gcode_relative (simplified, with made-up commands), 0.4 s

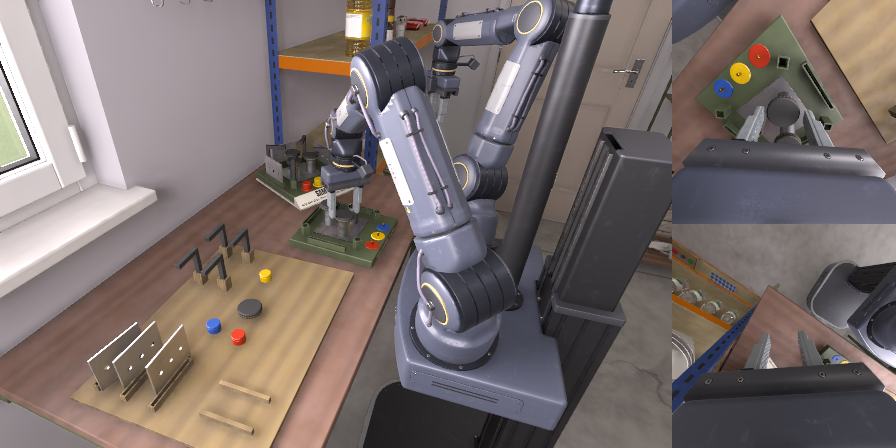R 191 -484 1113, 0 0 -100, -58 82 0, 40. L 357 -124 963, 0 0 -100, 74 68 0, 56. Base. Camera 112 713 1482, 26 -80 -54, -95 -31 2

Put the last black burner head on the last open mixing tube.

T2 G91 G1 X16.8 Y54.5 Z13.3
